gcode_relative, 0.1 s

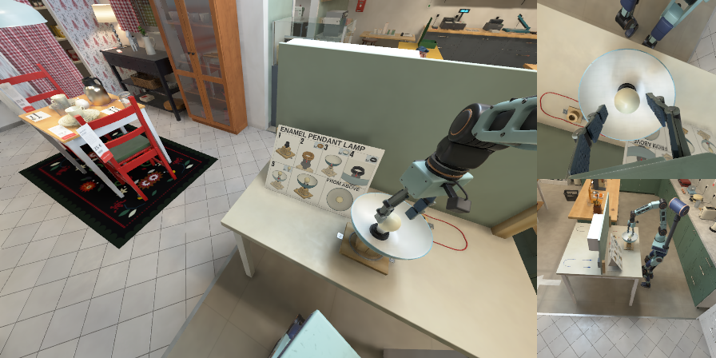R 424 152 230, 1 1 -100, -82 57 0, 84. Base. Head 48 47. Camera -27 194 670, 46 51 -73, 74 -67 0

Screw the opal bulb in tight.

G91 G1 X-3.7 Y-0.8 Z22.6
